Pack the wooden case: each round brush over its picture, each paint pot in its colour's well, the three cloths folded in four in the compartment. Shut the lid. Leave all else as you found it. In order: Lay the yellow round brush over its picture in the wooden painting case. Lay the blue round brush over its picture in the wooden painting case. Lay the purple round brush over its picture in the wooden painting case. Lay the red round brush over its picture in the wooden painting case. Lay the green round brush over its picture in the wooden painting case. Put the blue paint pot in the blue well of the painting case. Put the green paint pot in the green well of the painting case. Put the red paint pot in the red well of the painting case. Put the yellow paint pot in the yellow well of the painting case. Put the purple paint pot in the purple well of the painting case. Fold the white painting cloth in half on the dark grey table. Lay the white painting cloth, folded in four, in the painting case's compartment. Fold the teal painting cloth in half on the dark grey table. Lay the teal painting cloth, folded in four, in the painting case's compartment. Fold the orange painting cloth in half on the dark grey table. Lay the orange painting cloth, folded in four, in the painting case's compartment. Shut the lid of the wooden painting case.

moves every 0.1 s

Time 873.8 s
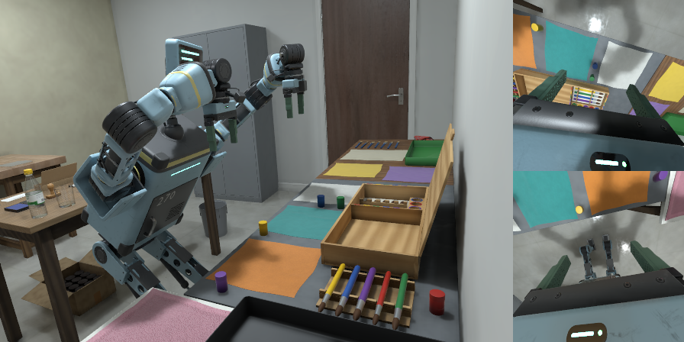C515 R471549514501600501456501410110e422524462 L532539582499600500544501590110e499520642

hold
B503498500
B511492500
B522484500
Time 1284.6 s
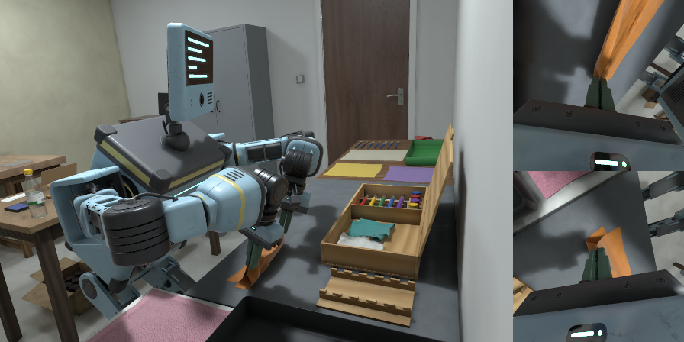C515 R487614448474596513428472564003e445560388 L509614494473596513407471521002e534564564

R512506495501500503500 L512507495501500503500
R513506494501500503500 L512507494501500503500
R513507494501500503500 L512507494501500502500e500501493
R512507495502500503500 L513506495501500502500
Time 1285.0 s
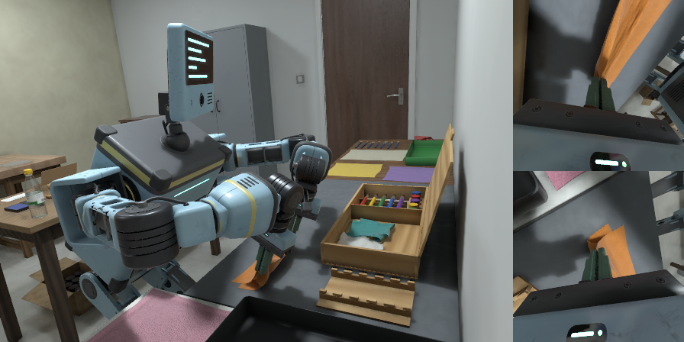C515 R492617445469594514430467563003e448562390 L514617491469594515408467521002e534566561

R512506495502500503500 L513506495501500503500
R513505495501500502500 L512506494501500503500
R513506494500500502500 L513506494501500502500
R512505494 L512504495501500501500
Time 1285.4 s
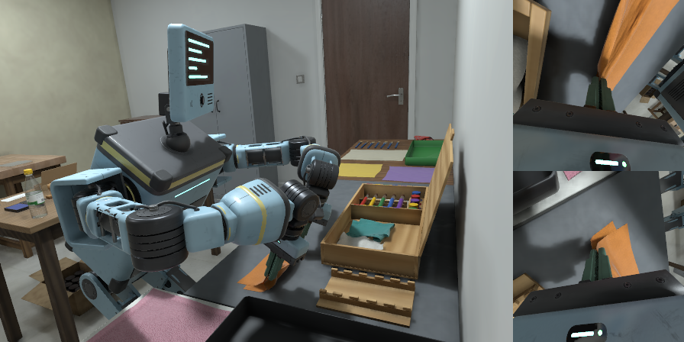C515 R498619442465592516431463562003e451565393 L520619489465592516409463520002e534568557

R511503495 L511503496
R508501497 L507501496
R505501498 L504501498
L502501499
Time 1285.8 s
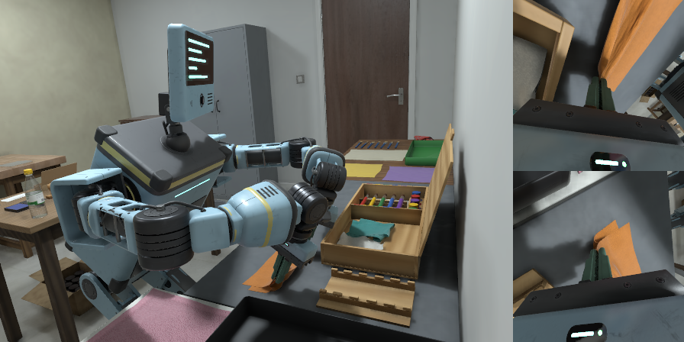C515 R501620441465592516431463562003e453566395 L523620487465592517410462520002e534569555

hold
hold
R500500500501500500521 L500500500500500500522
hold
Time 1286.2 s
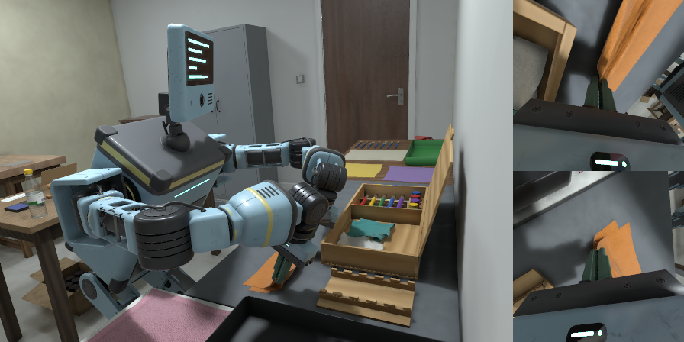C515 R502620441465592517431463562003e453566394 L523620487465592517410462520012e534569555

hold
hold
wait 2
L500499500
R501498500 L501498500
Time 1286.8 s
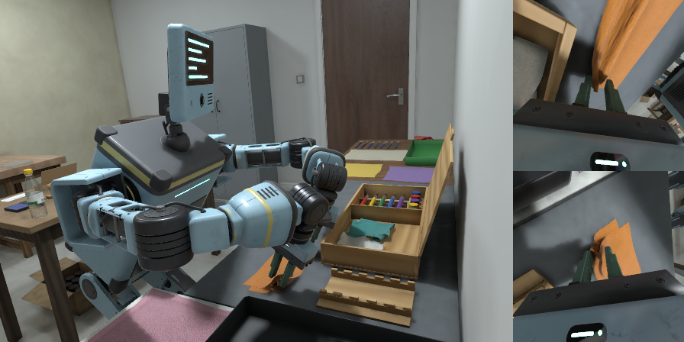C515 R502620441465592517431463562024e453566394 L523620487465592517410462520024e534569555

R501496499 L502496500
R502493499 L503493499
R504490498 L504489498
R505487498e502491503 L505484497
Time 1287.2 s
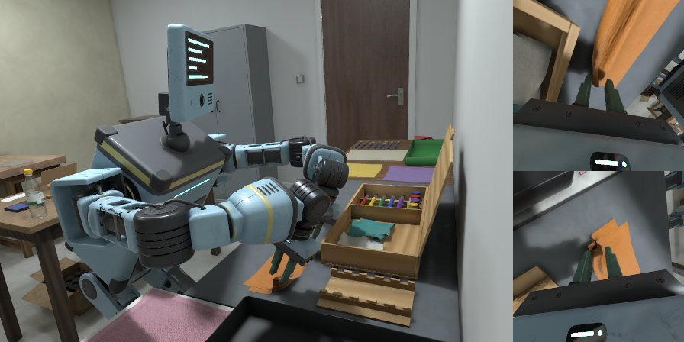C515 R502618440465592517431462562024e453565395 L524618487465592517410462520024e534567554

R505484497e500489502 L505482497
R501482493499501498500e497488498 L503483497498504498500
R497482490498500496500 L501485497497507497500
R492484488497500494500 L500487497496509496500
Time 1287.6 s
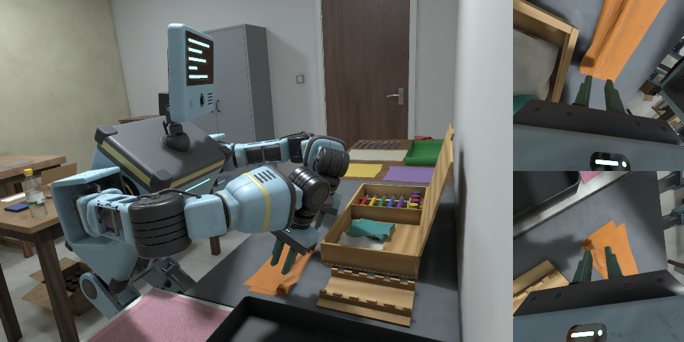C515 R503611438467593516431465563024e452559394 L526611485467593516410464524024e533563553

R489487488497500493500 L499489497494511495500
R488488487497500492500 L498489498494512495500
R488488487497500493500 L498488498495512495500
R488488487497500493500 L497489497494512496500
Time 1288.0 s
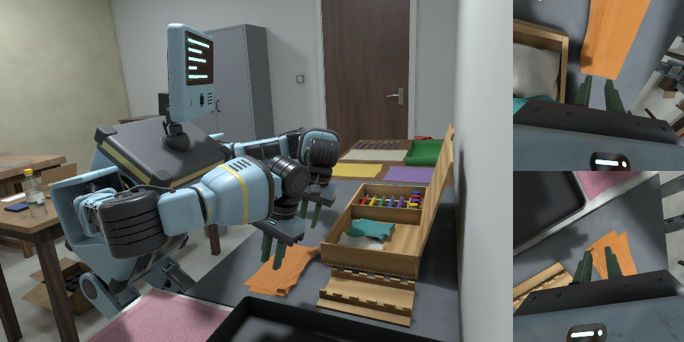C515 R498604432479597511427477565024e443556387 L525605484478597513414474544024e533560554

R488489488497500493500 L497489497494511496500
R490490491498500495500 L498491499496509496500
R493493493498500496500 L498494499497507497500
R497497496 L499497499
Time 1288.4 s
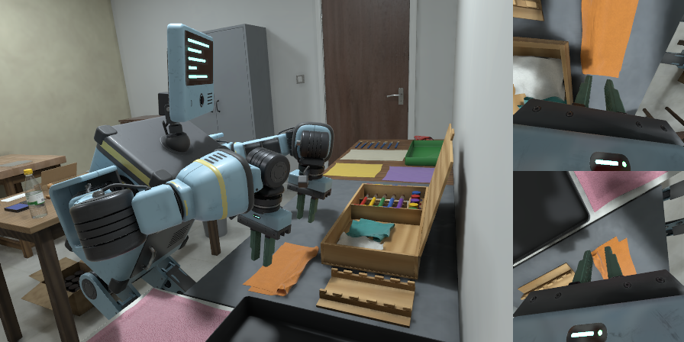C515 R493600428487599507426485565024e435553383 L524601483484598509419482556024e533558555

hold
R500500500 L501500500500500500500
hold
L500501500500500500534
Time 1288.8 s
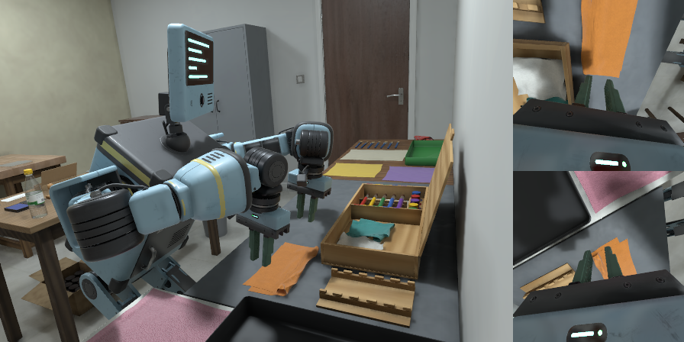C515 R493600427488599506426486565024e435553383 L524601483485599508420483558025e533558555

R499500499 L499501499500502500500
R498500498 L497501498499505500500
R495499497500500499500 L495501495499510499500
R493498496499500498500 L494502493498514499500
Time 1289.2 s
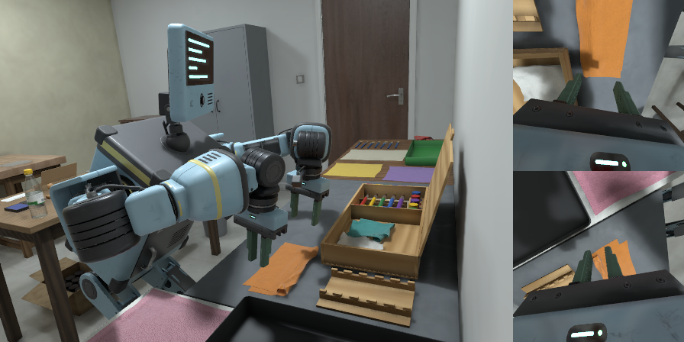C515 R491599426488599506425487565024e433553382 L522601482486599508427485567058e533558554

R493498495 L493503492498516499500
R493499495500500499500 L493503492498517499500e499499493
R493499495500500499500e491497496 L493502492498516498500
R492498495499500498500 L493502492498516498500
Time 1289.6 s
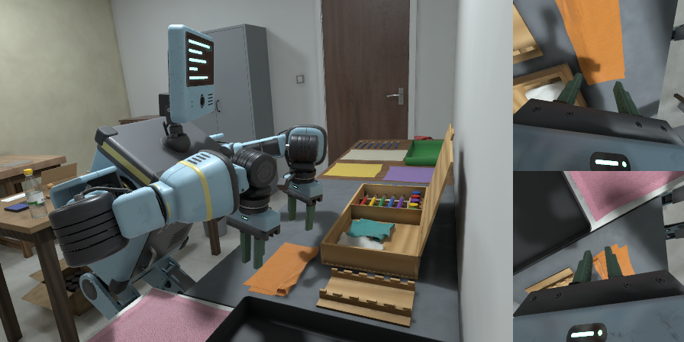C515 R488598424491599505425490565024e429553380 L519602478491599507446489583058e532558551

R493497495 L493501492498516499500
R493501495499500499500 L493504492498516499500
R494499494 L494502491498516499500
R493498495499500499500 L493503492498516499500
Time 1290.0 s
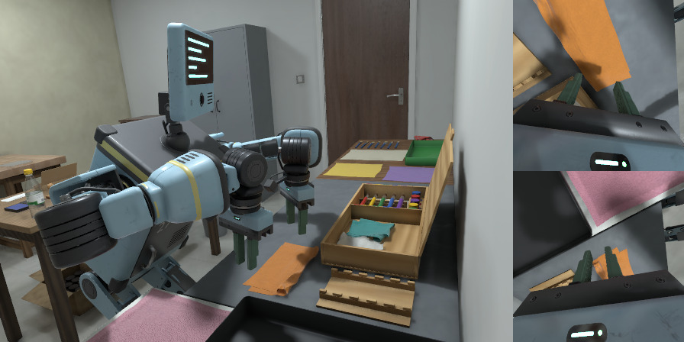C515 R485598422493600504425492566024e425553379 L516604475493600506468492594058e531558548

R492498495499500498500 L493502492498516499500
R493498495 L493502492498516498500
R493498495500500499500 L493503492498516498500
R493498495500500499500 L494503493498516499500
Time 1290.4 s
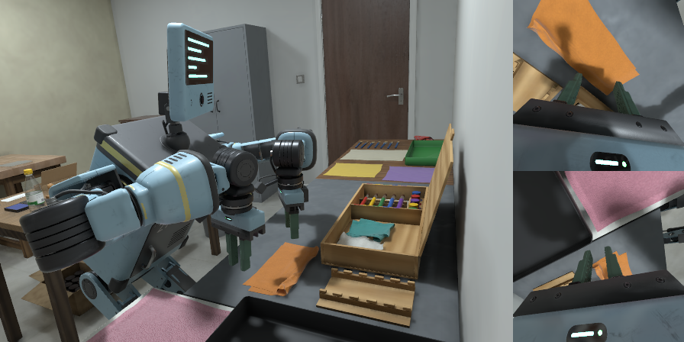C515 R482597420495600503425494566024e421553377 L513605472497600504492496600058e531559545

R493499495499500498500 L494503494498516499500
R493499495 L494503494498516499500
R493498495499500499500 L495503494498516499500
R492498495499500499500 L495504494498516499500
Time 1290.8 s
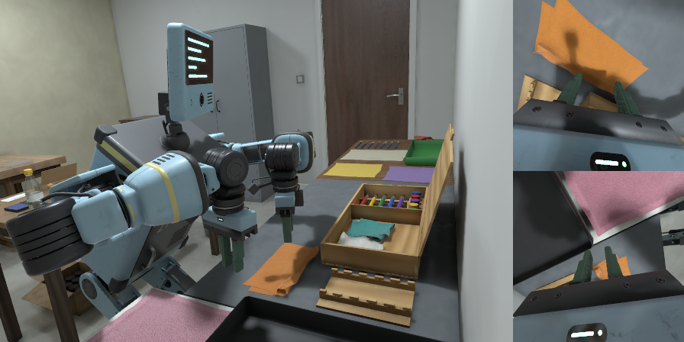C515 R478597418497600501425497566024e416553376 L510606469499600501517499599058e530560543

R493499495500500498500 L493509492498516499500
R493499495500500498500 L490514491499516499500
R493499495499500499500 L490516493500515500500
R494499496 L493516496500513500500
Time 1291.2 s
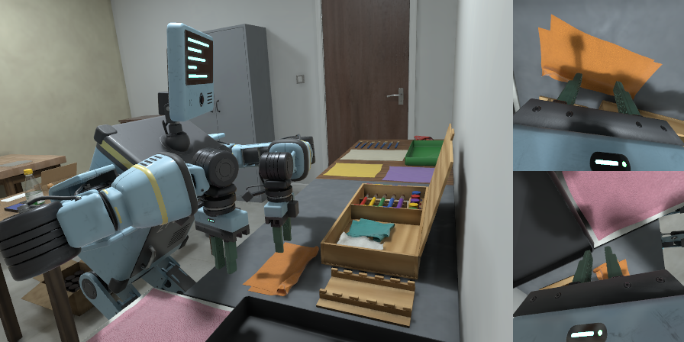C515 R475596416499600500425499566024e412554374 L506612466500600500539500592058e530564540

R496499498 L497512498500509500500
R498499499500500499500 L498507499500505500500
hold
hold
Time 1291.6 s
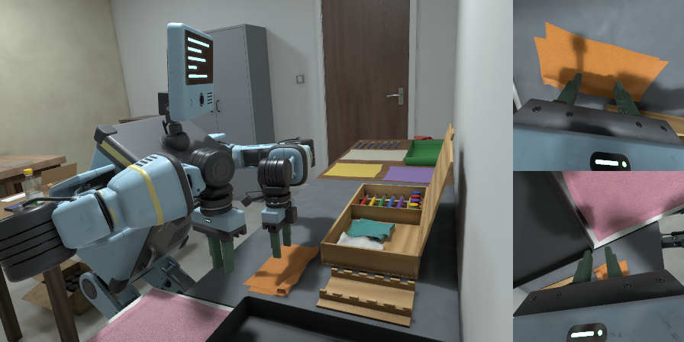C515 R474596415500600500425500566024e410554374 L506615466500600500545500589058e530566539

hold
L501502500
L500505500
L500509500
L500512500
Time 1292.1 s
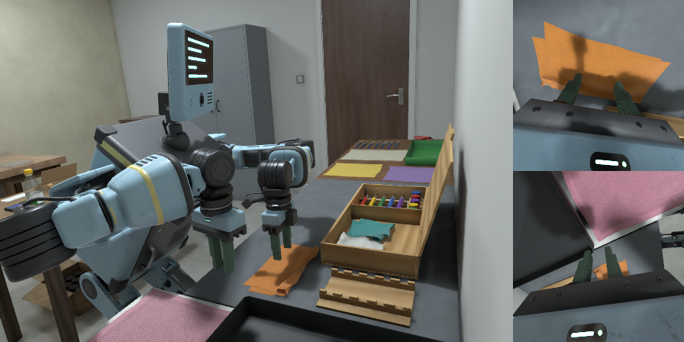C515 R474596415500600500425500566024e410554374 L506617466500600500545500589058e530567539

L500513500
L500513500
L500513500
L500512500
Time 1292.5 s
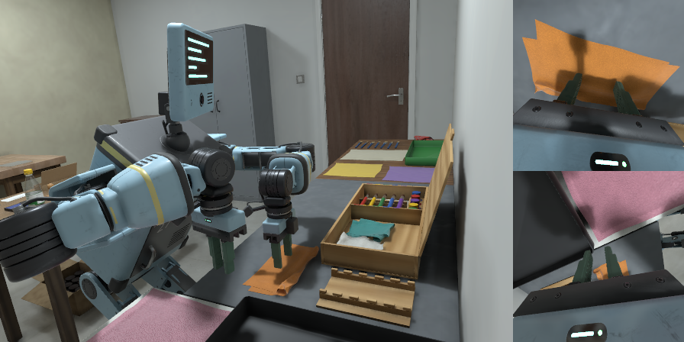C515 R474596415500600500425500566024e410554374 L506623465500600500545500589058e530570539

L500509500
L500507500
L500505500
L500503500
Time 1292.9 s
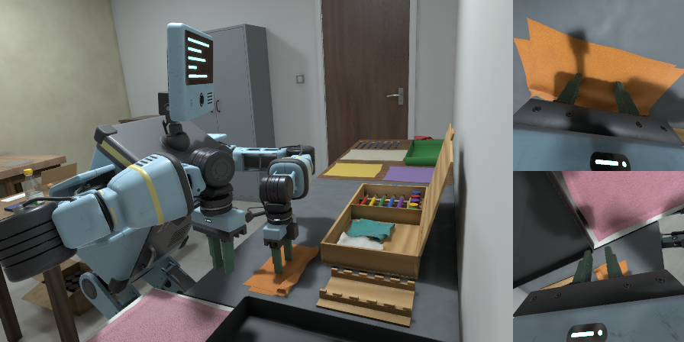C515 R474596415500600500425500566024e410554374 L506626466500600500545500589058e530572539

hold
hold
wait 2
L500501500
L500502500
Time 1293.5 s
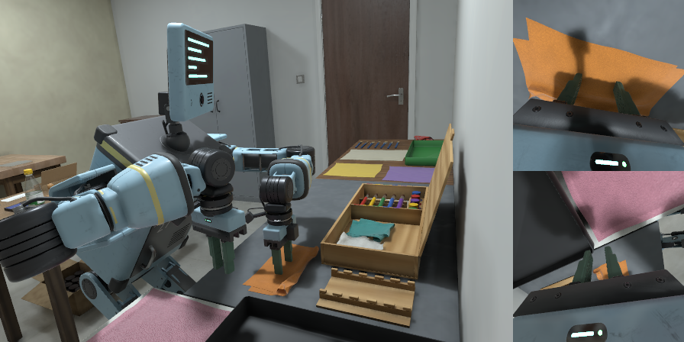C515 R474596415500600500425500566024e410554374 L506627466500600500545500589058e530572539

L500503500
L500504500
L500505500
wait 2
L500504500500500501497
hold
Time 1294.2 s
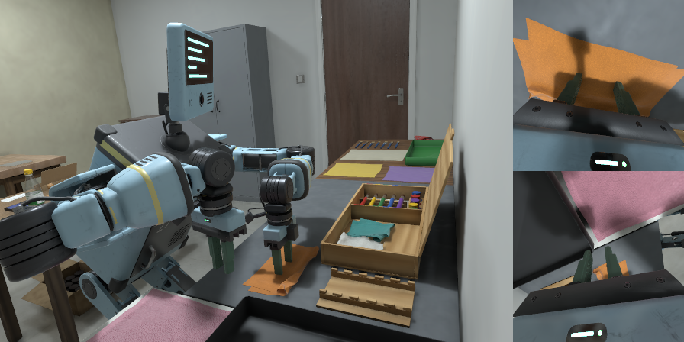C515 R474596415500600500425500566024e410554374 L506627465500600500545500589058e530572539

L500504500500500500497
hold
L500503500500500500497
hold
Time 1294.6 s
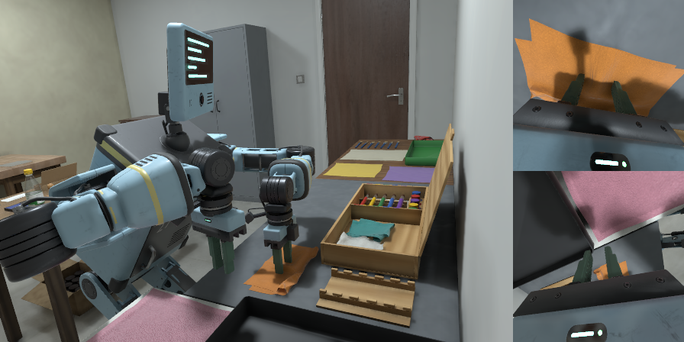C515 R474596415500600500425500566024e410554374 L506627465500600500545500589050e530572539

L500504500500500500497
hold
L500504500500500500497
hold
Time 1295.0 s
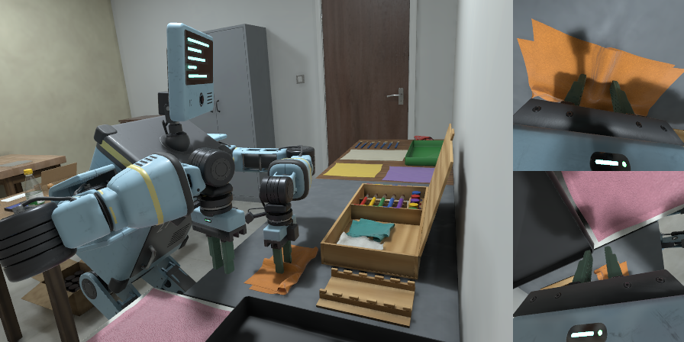C515 R474596415500600500425500566024e410554374 L506627465500600500545500589045e530572539

L500504500500500500497
hold
L500504500500500500497
hold
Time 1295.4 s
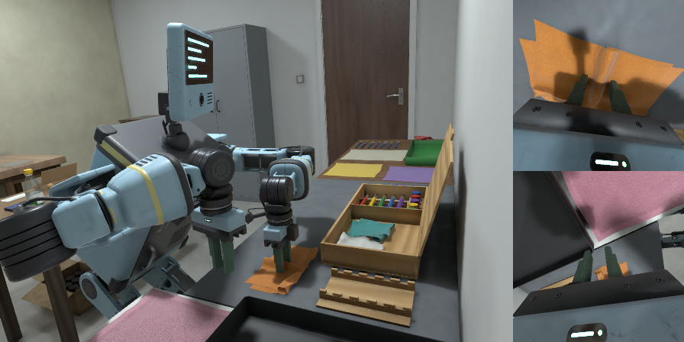C515 R474596415500600500425500566024e410554374 L506627465500600500545500589040e530572539

L500503500500500500497
hold
L500504500500500500497
hold
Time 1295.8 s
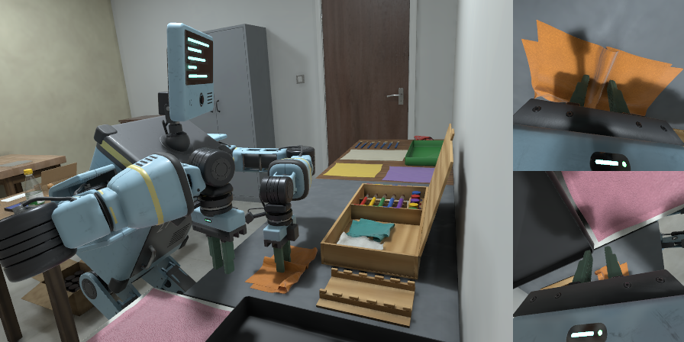C515 R474596415500600500425500566024e410554374 L506627465500600500545500589034e530572539

L500504500500500500497
hold
L500504500500500500497
hold
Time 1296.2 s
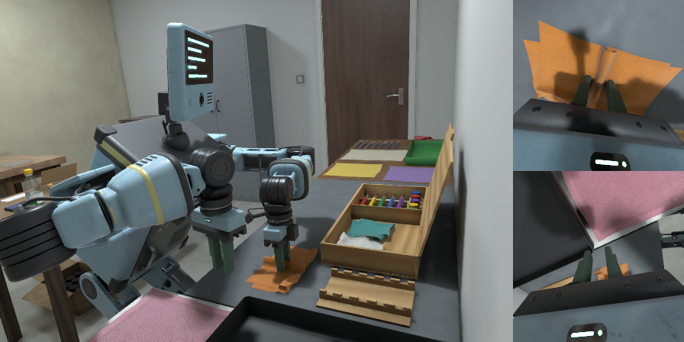C515 R474596415500600500425500566024e410554374 L506627465500600499545500589029e530572539

L500504501500500501497
hold
L500504500501500500497
hold
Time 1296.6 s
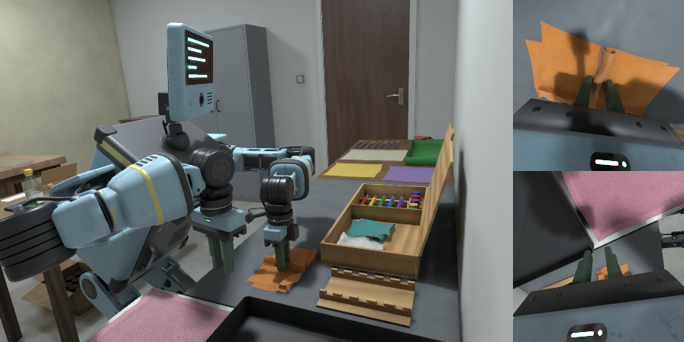C515 R474596415500600500425500566024e410554374 L506627465500600500545500589024e530572539

L500503500500500500497
hold
L500504501500500500497
hold
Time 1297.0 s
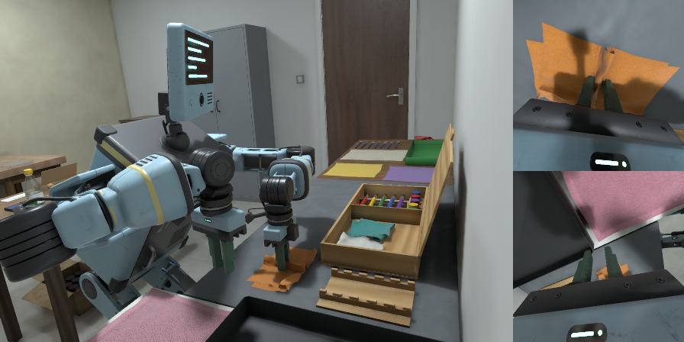C515 R474596415500600500425500566024e410554374 L506627465500600500545500589019e530572539

L500504500500500500497
hold
L500504500500500500497
hold
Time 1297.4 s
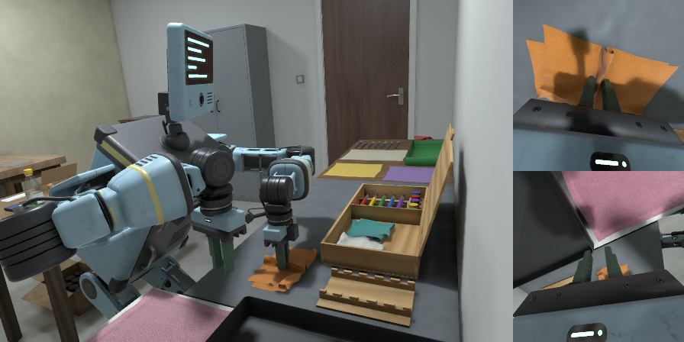C515 R474596415500600500425500566024e410554374 L506627465500600499545501589015e530572539

L500504501501500500497
hold
L500504500500500500497
hold
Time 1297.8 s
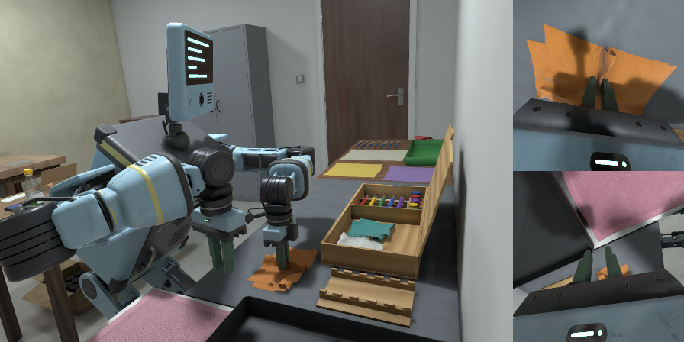C515 R474596415500600500425500566024e410554374 L506627465500600500546500589010e530572539

L500504501500500500497
hold
L501504501501500500497
hold
